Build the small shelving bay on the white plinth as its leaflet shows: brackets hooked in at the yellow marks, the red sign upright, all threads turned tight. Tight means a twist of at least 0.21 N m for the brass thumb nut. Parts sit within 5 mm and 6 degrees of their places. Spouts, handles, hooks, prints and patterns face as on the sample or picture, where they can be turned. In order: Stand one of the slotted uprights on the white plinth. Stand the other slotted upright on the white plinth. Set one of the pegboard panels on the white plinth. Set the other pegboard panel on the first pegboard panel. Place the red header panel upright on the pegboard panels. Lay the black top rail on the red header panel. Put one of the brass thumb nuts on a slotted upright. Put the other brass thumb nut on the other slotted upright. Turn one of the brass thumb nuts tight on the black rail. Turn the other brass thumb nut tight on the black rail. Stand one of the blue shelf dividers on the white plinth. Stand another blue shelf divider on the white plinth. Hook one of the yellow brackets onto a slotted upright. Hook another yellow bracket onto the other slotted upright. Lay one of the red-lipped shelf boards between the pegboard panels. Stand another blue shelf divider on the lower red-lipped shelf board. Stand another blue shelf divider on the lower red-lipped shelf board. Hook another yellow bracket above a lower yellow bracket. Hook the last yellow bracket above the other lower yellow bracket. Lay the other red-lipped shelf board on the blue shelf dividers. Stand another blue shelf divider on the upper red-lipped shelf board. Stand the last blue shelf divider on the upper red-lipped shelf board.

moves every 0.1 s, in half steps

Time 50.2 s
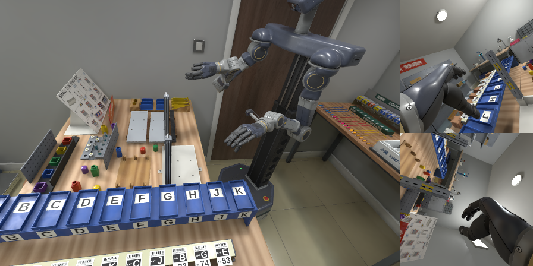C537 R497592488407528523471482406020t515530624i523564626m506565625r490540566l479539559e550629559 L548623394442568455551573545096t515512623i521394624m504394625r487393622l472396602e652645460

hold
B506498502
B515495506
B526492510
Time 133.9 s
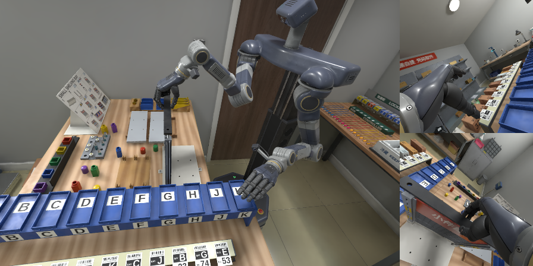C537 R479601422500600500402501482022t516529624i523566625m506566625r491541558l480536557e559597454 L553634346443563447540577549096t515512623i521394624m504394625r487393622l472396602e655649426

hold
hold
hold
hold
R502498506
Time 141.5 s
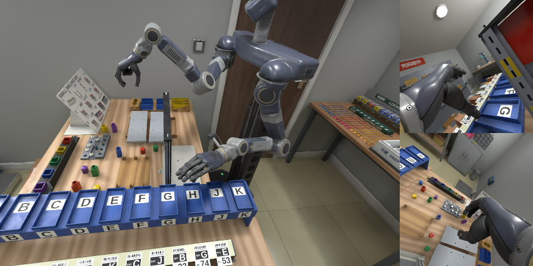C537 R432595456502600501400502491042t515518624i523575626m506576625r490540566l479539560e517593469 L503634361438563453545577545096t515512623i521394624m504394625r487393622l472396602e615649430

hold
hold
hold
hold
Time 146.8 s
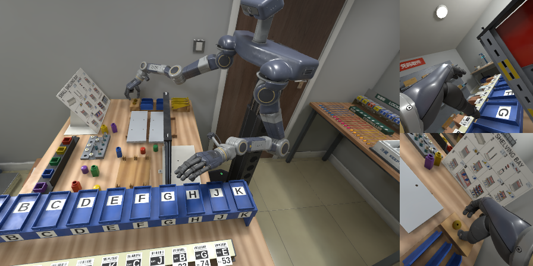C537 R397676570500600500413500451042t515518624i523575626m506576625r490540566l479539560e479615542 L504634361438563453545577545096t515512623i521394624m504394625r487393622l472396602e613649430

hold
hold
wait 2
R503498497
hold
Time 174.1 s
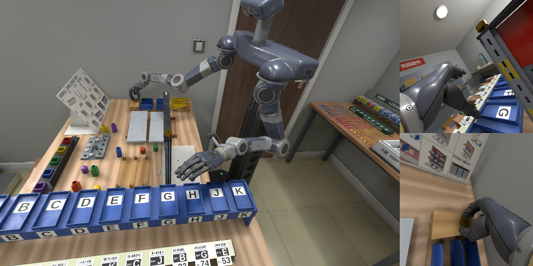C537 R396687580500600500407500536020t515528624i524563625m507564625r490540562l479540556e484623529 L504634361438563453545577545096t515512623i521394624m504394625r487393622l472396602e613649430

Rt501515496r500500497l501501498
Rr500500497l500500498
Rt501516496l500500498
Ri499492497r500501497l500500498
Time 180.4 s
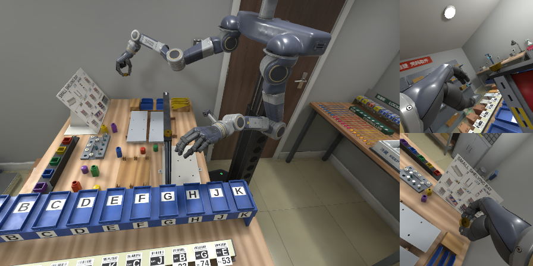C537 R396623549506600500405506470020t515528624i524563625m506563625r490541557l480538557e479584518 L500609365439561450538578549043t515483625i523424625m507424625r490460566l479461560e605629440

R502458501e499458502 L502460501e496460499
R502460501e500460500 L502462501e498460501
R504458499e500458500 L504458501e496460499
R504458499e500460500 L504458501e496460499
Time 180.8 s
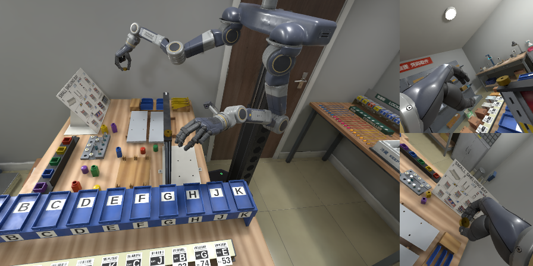C537 R396614549506600500405506470020t515528624i524563625m506563625r490541557l480538557e479575517 L500600366439561450538578549043t515483625i523424625m507424625r490460566l479461560e605620440

R502464501e499462502 L502466501e498460501
R502474501e501468502 L502476499e499462502
R504486501e502482501 Le499480502
R504496499
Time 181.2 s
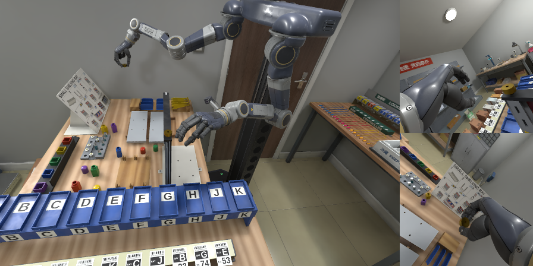C537 R396610549506600500405506471020t515528624i524563625m506563625r490541557l480538557e479569518 L500596365439561450538578549043t515483625i523424625m507424625r490460566l479461560e606613440

hold
L502496501
hold
hold
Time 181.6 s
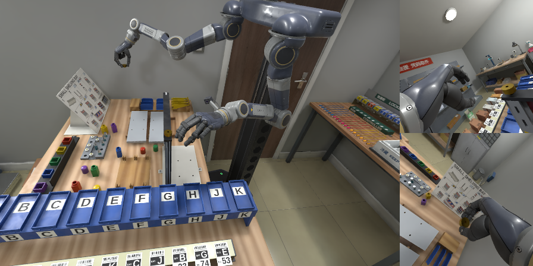C537 R396610549506600500405506470020t515528624i524563625m506563625r490541557l480538557e479569517 L500596365439561450538578549043t515483625i523424625m507424625r490460566l479461560e605613440

B497504498
B490512493
B482522488
B475531483
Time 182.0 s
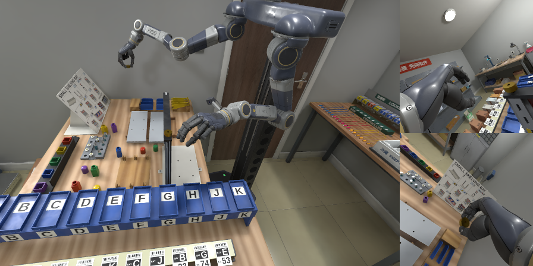C537 R403611551507600500404507473020t515528624i524563625m506563625r490541557l480538557e485569516 L502596364438561451539578548043t515483625i523424625m507424625r490460566l479461560e610613436

R515488492 B469539479
B465545476
B462548475
B461550474
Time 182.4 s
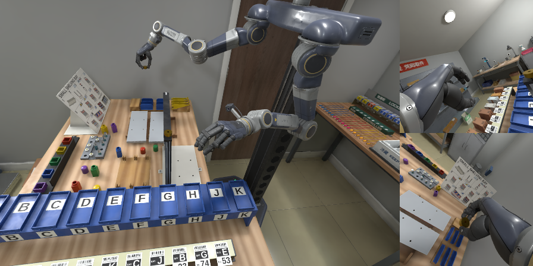C537 R431609549506600500402506480020t515528624i524563625m506563625r490541557l480538557e507569510 L516596356434561456542578546043t515483625i523424625m507424625r490460566l479461560e626613422

B462549473
B464546474
B467541478
B472535482
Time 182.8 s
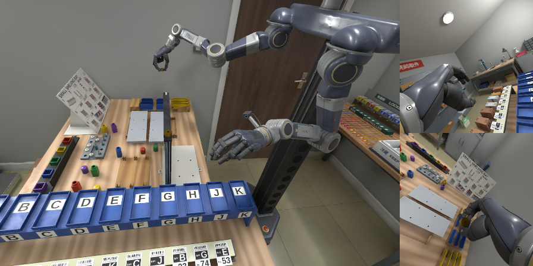C537 R456609546506600500401506487020t515528624i524563625m506563625r490541557l480538557e530569502 L527596347431561461545578542043t515483625i523424625m507424625r490460566l479461560e642613405

B479526486
B487517490
B494507496
hold
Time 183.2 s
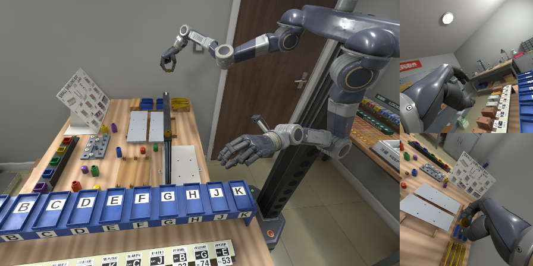C537 R464609545506600500401506490020t515528624i524563625m506563625r490541557l480538557e539569499 L531596344430561463546578541043t515483625i523424625m507424625r490460566l479461560e648613397

hold
hold
hold
hold
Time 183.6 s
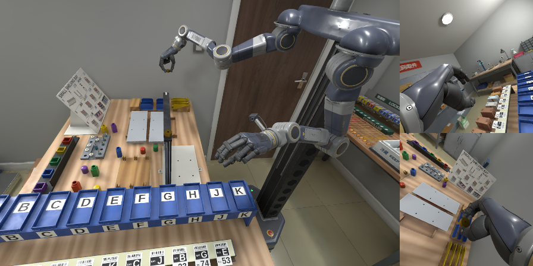C537 R463610546506600499401506490020t515528624i524563625m506563625r490541557l480538557e539569499 L530596346430561463547578541043t515483625i523424625m507424625r490460566l479461560e648613398

hold
hold
hold
hold
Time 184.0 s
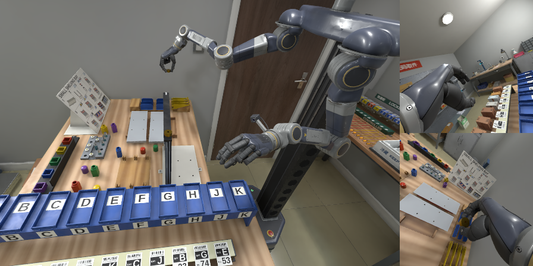C537 R464610546506600499401506490020t515528624i524563625m506563625r490541557l480538557e539569498 L530596345430561463547578541043t515483625i523424625m507424625r490460566l479461560e648613398

R501498492500496500500 L498498502504496498500
R502494480500490502500 L498496500508490497500
R499490468500484502500 L494492499515484493500
R496488459500478502500 L488490499521478492500
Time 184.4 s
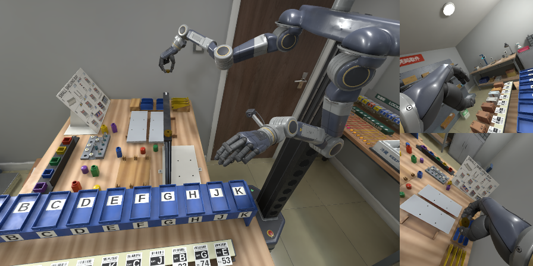C537 R463609541505600500402505481020t515528624i524563625m506563625r490541557l480538557e539569497 L529595345436567462545573552043t515483625i523424625m507424625r490460566l479461560e643615399

R494488455500476502500 L484490503523476492500
R494488453498474502500 L482492504523474490500
R496486451498474502500 L479492506523474488500
R498482450500472502500 L479492508523476488500
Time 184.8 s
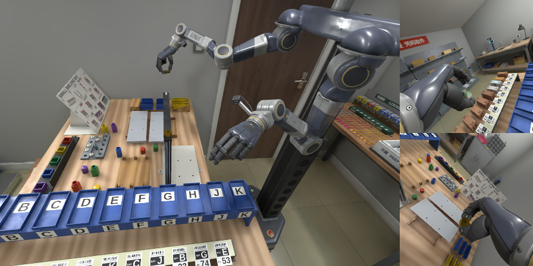C537 R461606530504600500408504462020t515528624i524563625m506563625r490541557l480538557e539568495 L524594346449578464538559571043t515483625i523424625m507424625r490460566l479461560e624617403

R500482450500472502500 L479492506523476490500
R501480448498470502500 L479492508523474490500
R503480444498468502500e495482492 L475494512523476488500
R503478444500468502500e495480490 L473494514523476488500
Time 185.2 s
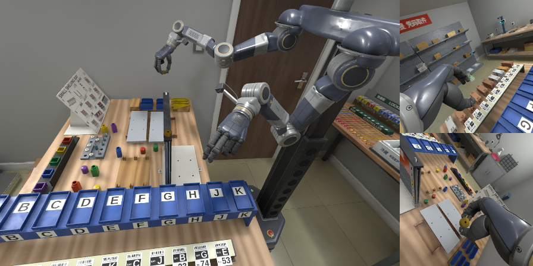C537 R461602519503600500419502441020t515528624i524563625m506563625r490541557l480538557e538565493 L519593349462587470528542586043t515483625i523424625m507424625r490460566l479461560e603613410

R503478442500468502500e493480491 L471494515523476488500
R505478440500466502500 L468494519523476488500
R507478438498464502500 L468494521523476488500
R509478439498464502500 L468494523521478488500
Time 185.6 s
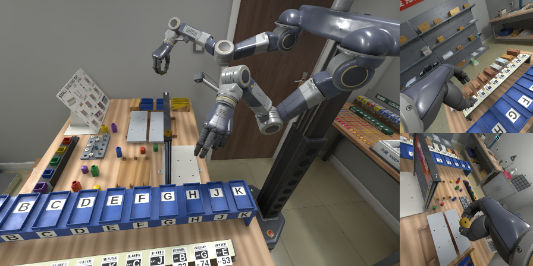C537 R461598506501600500437501422020t515528624i524563625m506563625r490541557l480538557e538562490 L512593354475595480514524596043t515483625i523424625m507424625r490460566l479461560e585603415

R513480439500464502500 L465494527519480488500
R514480437500464502500 L465494529517482487500
R516484437498464502500 L463496531515482489500
R518486437498464502500 L463498535515484489500
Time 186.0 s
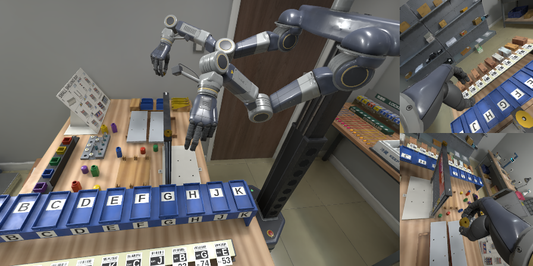C537 R463595492500600500461500408020t515528624i524563625m506563625r490541557l480538557e538560487 L504592361486598490501511599043t515483625i523424625m507424625r490460566l479461560e572592418

R518490437500464502500 L462496539513486491500
R520494435500464502500 L462496541511486491500
R522498434498466502500 L462498543509486491500
R524502434498466502500e501488484 L462498547509488491500
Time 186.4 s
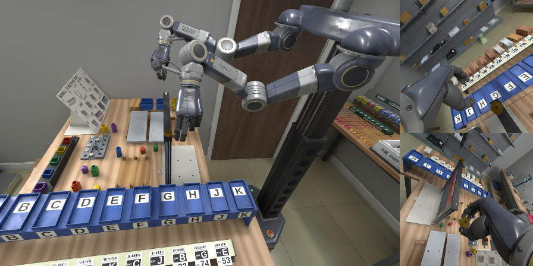C537 R467594478498600499487499401020t515528624i524563625m506563625r490541557l480538557e538558484 L495592370494600496491503600043t515483625i523424625m507424625r490460566l479461560e564580420

R526508434500464502500e504488482 L460498549507490493500
R526512434500464502500 L462498549505492494500
R525514440498470502500 L468504545505494494500
R522516454498478502500 L473508538504496496500
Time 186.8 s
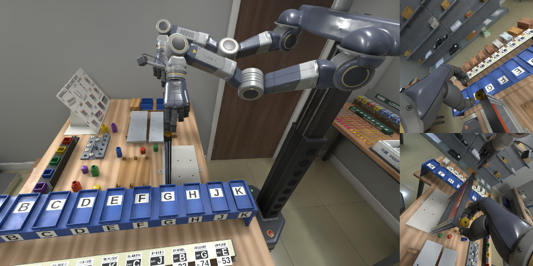C537 R471597464497600498511498401020t515528624i524563625m506563625r490541557l480538557e540557479 L487592381499600499485501599043t515483625i523424625m507424625r490460566l479461560e558568420

R515518471500486500500 L486518523502498498500
R509516489500494500500 L497524510
R506510499 L502516502500500500500
hold
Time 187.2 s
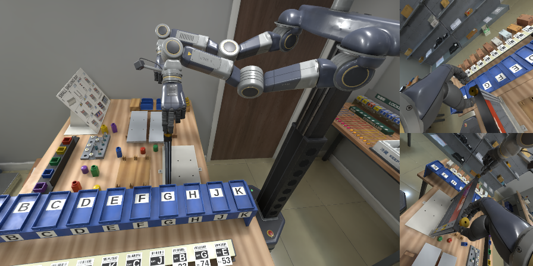C537 R472600462497600498516498401020t515528624i524563625m506563625r490541557l480538557e540559478 L485596383500600500484500599043t515483625i523424625m507424625r490460566l479461560e557566419

R504498500500500500500
hold
hold
L504500500
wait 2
R506498499 L506498499
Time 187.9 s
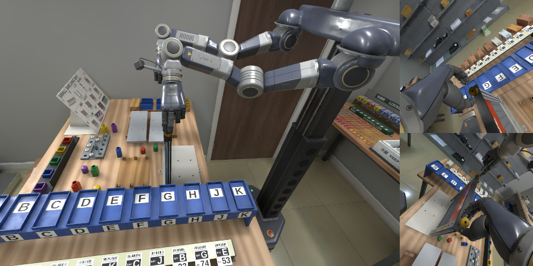C537 R472600462497600498516498401020t515528624i524563625m506563625r490541557l480538557e540558478 L485596383500600500485500599043t515483625i523424625m507424625r490460566l479461560e557566419

R508498499
hold
hold
hold
R504502500 L504498500
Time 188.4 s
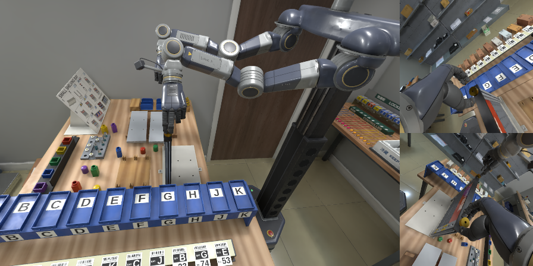C537 R473600462497600498516498401020t515528624i524563625m506563625r490541557l480538557e541559478 L485596383500600500485500599043t515483625i523424625m507424625r490460566l479461560e557567419

R506506501
R506506501
R504504500
hold
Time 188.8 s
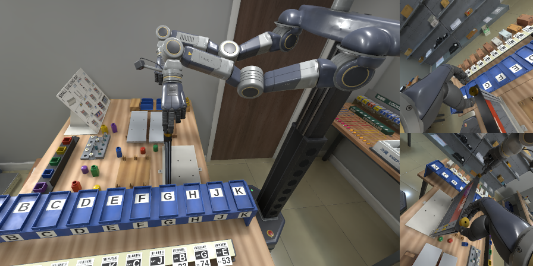C537 R473602462497600498516498401020t515528624i524563625m506563625r490541557l480538557e541560478 L485596383500600500485500599043t515483625i523424625m507424625r490460566l479461560e557567420

R502500500
R502500496
hold
R508498497
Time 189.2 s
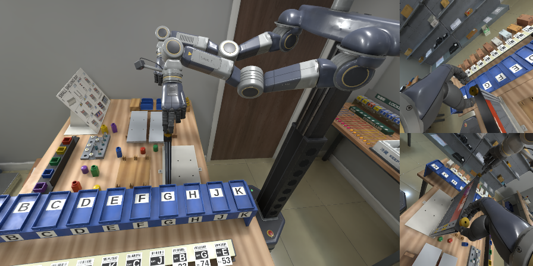C537 R472602462497600498516498401020t515528624i524563625m506563625r490541557l480538557e541560478 L485596383500600500485500599043t515483625i523424625m507424625r490460566l479461560e557567420

R510498499
R510500501
R508500503
R504500502
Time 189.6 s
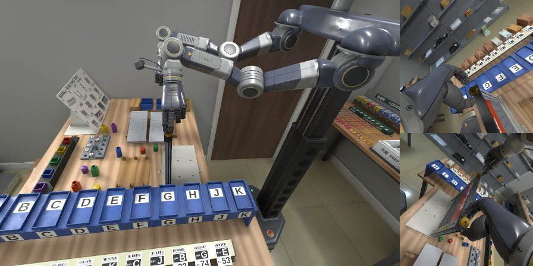C537 R473602462497600498516498401020t515528624i524563625m506563625r490541557l480538557e541561477 L485596383500600500485500599043t515483625i523424625m507424625r490460566l479461560e557567420

R502500504
R502502500
R504504498
R504504496
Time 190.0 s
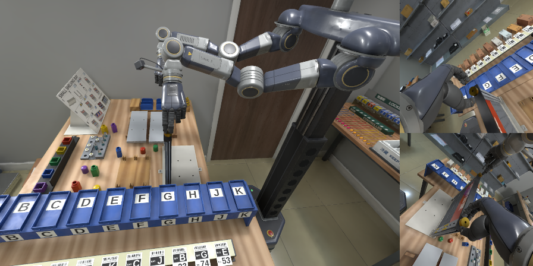C537 R473603462497600498516498401020t515528624i524563625m506563625r490541557l480538557e541561478 L485596383500600500485500599043t515483625i523424625m507424625r490460566l479461560e557567420

R504500498
hold
hold
hold
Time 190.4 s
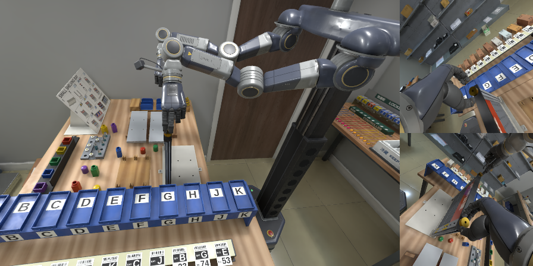C537 R473604462497600498516498401020t515528624i524563625m506563625r490541557l480538557e541561478 L485596383500600500485500599043t515483625i523424625m507424625r490460566l479461560e557567420

R504498498502500498500 L504510498t500497500i500503501m500503501
R504500498504500496500 L504522498t500493499i500502500m499502500r500500499l500500499
R502500500504500496500 L504528498t500497500m500503500r499500500l500501500
L504524498t500492499i500503499m500504499r500500499l500500499
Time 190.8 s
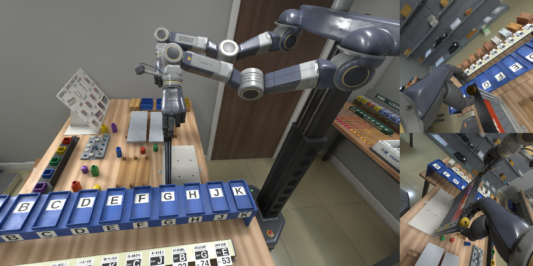C537 R472604462500600500516501401020t515528624i524563625m506563625r490541557l480538557e540559479 L485601383500600500485500599036t515478624i523427625m506427625r490460566l478461559e558568419

R504500500 L504522498t501487497i500507499m500507498r500500497l501500497
L504518498t500502500i500500501m500500501r500500501l501500500
L504510500m500498501r500500501l500500501
Lt499510502m500496501l500500502
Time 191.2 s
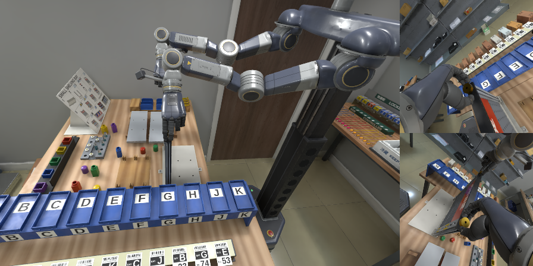C537 R472604462500600500516501401020t515528624i524563625m506563625r490541557l480538557e540559480 L485604383500600500485500599034t515477624i523428626m507428625r490460566l479461559e558570419

Lt500504501
Lt500501500
Rt500502499i500501500m501500500r500499509l499501503 Lt500494500i500506500m500504500
Rt500507499i499499500m501498500r500499508l499502502 Lm500510500
Rt501512497i499496499m500496498r499500503l500501500 Li500507499m500505500
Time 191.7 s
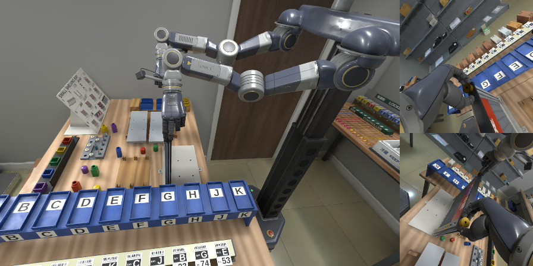C537 R472604462500600500516500401022t515528624i524564625m506564625r491540564l479538559e540559480 L485604383500600500485500599030t515476625i523431626m506431625r490460566l479461560e558570419

Rt501518495i499492498m500492497r500500497l501500497 Lt500495500i500506499m500505500
Rt501519495i499491498m499491497r500500497l501500497 Lt500495500m500503500
Rt501518495r500500497 Lt500499500i501500500m500501500
Rt501517495i498492498m500492497r500500497l501501498 Lt501488497i499505499m500505498r500500499l500500499
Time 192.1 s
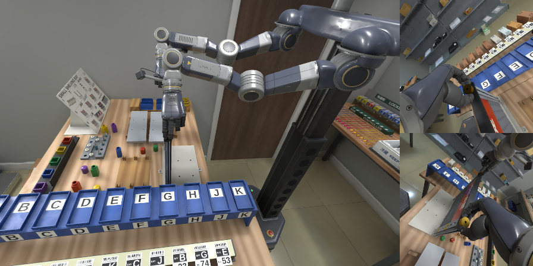C537 R473604462500600500516500401020t515529624i524563625m506564625r490540561l479539556e540559480 L485604383500600500485500599023t515473625i524435625m506435626r490460566l479461560e558570419

Rt501515496i498493498m500493497l500500498 Lt502477492i498511497m499510496r500500497l500500497
Rt501513497i499494498m500494498r500501497l500500498 Li498511496m499510495l501500497
Rt501512497l500500498 Lt502486496i499507498m500507497r500500497
R504500500500504500500i499495498m500495498l500501498 L504498498502504500500t502488497m500506498r500500497l501499497
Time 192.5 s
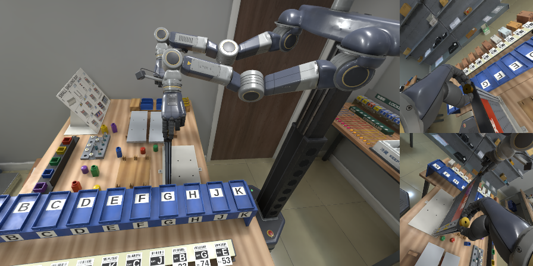C537 R472604462500600500515500401020t515529625i524563625m506564625r490541558l479539553e540559480 L485604383500600500485500599020t515471624i523436625m506436625r490460563l479461557e558570419

R504500500500526500500t501511497r499501499 L504498498502524500500
R504500500500552500500l500501499 L504498498500550500500t501488496i499506498m500505498r500500497
R506500499500576500500t502512497m500494498r500501499l500501499e548544432 L504498500500576500500t500489497r500500497l500500498e540562520
R506500499500594500500t502514497i499494499m500493498r500501499 L504500498500594502500m500504498l500500498
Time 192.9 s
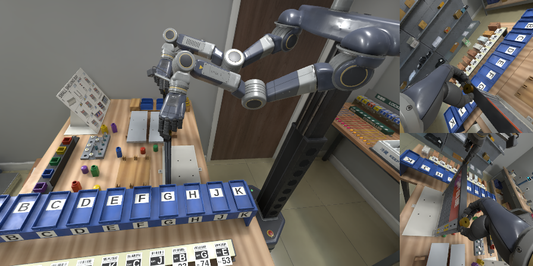C537 R473604462500600500472500404020t515529624i524564625m506564625r490542557l478541552e547566470 L485604383500600501528499596020t516471624i523435625m506436625r490460559l479460553e564579422

R506500499500602500500t502515496l500501499 L504498498500600502500t499488496i499507498m500505498r500499498l500500498
R504500498500602500500i499493498m500492497r500501499e570536436 L504498498500602500500t500484495i499508498m500506498r500499498l500499498
R502502498500602500500t502514496m500493497 L502498498498602500500t500481494i499510497m500508497
R500502500502604500500t503512497i499494498m500494498 L502498498498602500500t500480493m500509496r499499499
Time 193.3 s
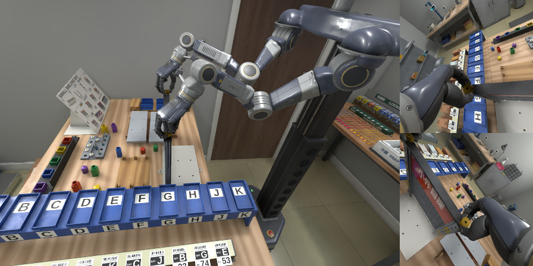C537 R473604462500600500414500450020t514529624i524563625m506564625r490543556l478542551e561574456 L485604383500600500587500550020t516471624i524435625m506436625r491459557l479459551e571590420

R502500500502604500500t503511497i499495499e558514459 L502498500500602500500i499511496l500499499
R502500500500602500500 L502498500500602500500t500479493i498512496m499510496r499498499
R502500500500600500500 L502498500500600500500i498512497
R502502500502600500500 L502498500502598500500
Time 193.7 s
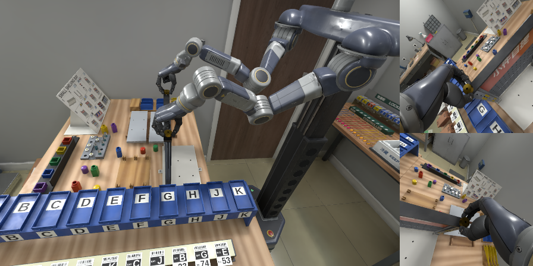C537 R473604462501600500403501523020t515529624i524564626m506564625r490543556l478542551e572576449 L485604383500600499597500477019t516471624i524436625m506437624r490457556l478458551e568590411

R502500500502598502500 L502498502502598500500e459454442
R502500502502598502500 L504498502500598500500t499481494i498510497m500508497
R502500502500598500500 L504498502500596500500t499482495
R502502502500596500500 L504498500500594498500t499483495i499509497m501507498
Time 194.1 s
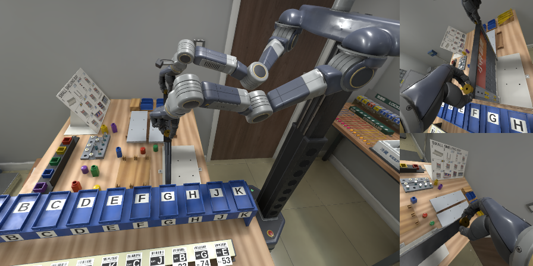C537 R473604461500600500442500582020t515529624i524564626m506564625r490543556l478542551e567571449 L485604383500600500558500418020t515471624i523436625m506437625r490457556l478458550e560579398

R502500502500586500500 L504498500500584498500t500484495
R502500502500572500500 L504498502500572500500m500506498
R504500504500548500500 L504498502500548500500t500485496i499508498
L506498503500520500500t500486496
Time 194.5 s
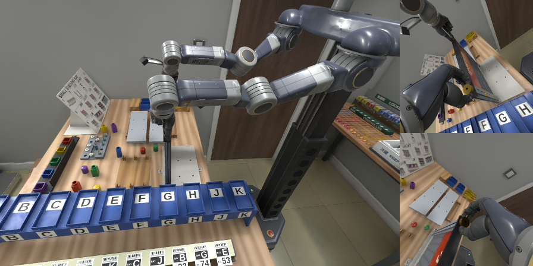C537 R472604462500600501484499599020t516529624i524564626m506564625r490543556l478542551e554559456 L485604382500600500516500401020t515471624i524436625m506436625r490457556l478458550e555563385

R506500503498504500500
hold
Li498507498m500506498
R504500502 L504498502t499487497
Rt501507499i499496499m500496499 Lt500491498i499505499m500504499
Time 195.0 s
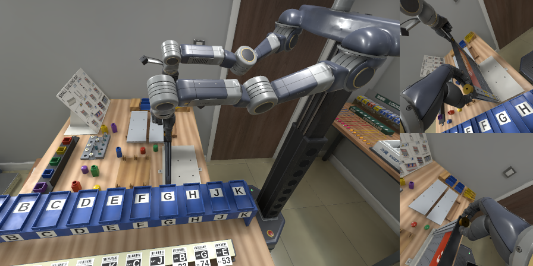C537 R473604461500600500484500599020t516529624i524564626m506564625r490543556l478542551e554559456 L485604382500600500516500401020t515471624i523436625m506436625r490457556l478458550e555562385

Rt500502500i500499500m500499500 Lt500497500i500502500m500501500
Rt500499500i500501500m500501500 Lt500501500i501499500m500499500
Rt500498500i500503500m500502500 Lt500502500i500498500m500498500
Rt500497500i500504500m500504500 Lt500503500i500497500m500496500
Rt500496500i500505500m500505500r500500501 Lt500504500i500496500m500496500
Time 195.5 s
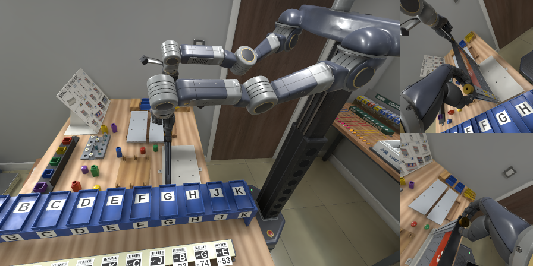C537 R473604461500600500484500599027t515526625i524568626m506568626r490543556l478542551e554559456 L485604382500600500516500401026t515474625i524433626m506433625r490457556l478458550e555562385

Rr500499502l500499501
Rr500498506l501498505
Rr500499504l500498504 Li500499500m500499500r500501502l500501501
Rr500499507l501498504 Lm500499500r500502506l501502505
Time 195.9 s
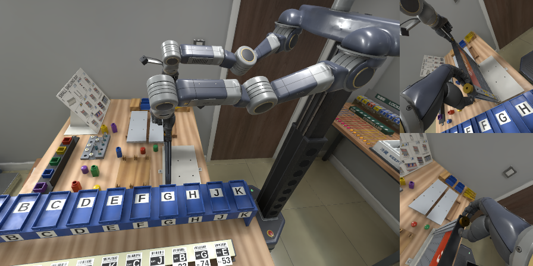C537 R472604461500600500484500599032t515523625i524570626m506571626r490541561l478539555e554559456 L485604382500600500516500401031t515477625i524430626m506431625r490458557l478459551e555562385

R504498504500494500500l501498503 L506498505500494500500r500501505l500502504
R504500502500472500500r500499505l501499503e526522480 L504498504500472500500r500501503l501501506
R504500502500448500500 L504498502500448500500r500500502
R506498503500426500500 L506498503500426500500r500500502l501501504e523572558
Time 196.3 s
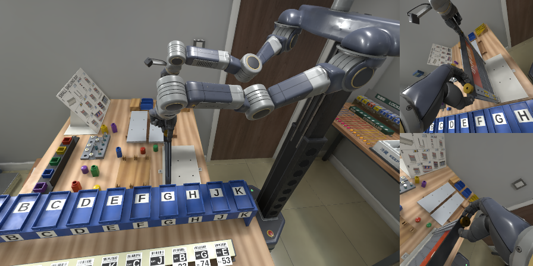C537 R472605461501600500458501591033t515523625i524570626m506571626r490540566l479538558e560564452 L485604382500600500543500409032t515477625i524430626m506430625r490459562l479460557e557571390

R506496503500412500500l500501501 L506498503500414502500r500500502l500500502
R506498505500406502500e552544482 L506498505498408500500r500500502
R503498506500404502500 L502496504498404500500r500500502l500500501
R501500506502404500500l500500501e515530507 L500498504500404500500r500500502
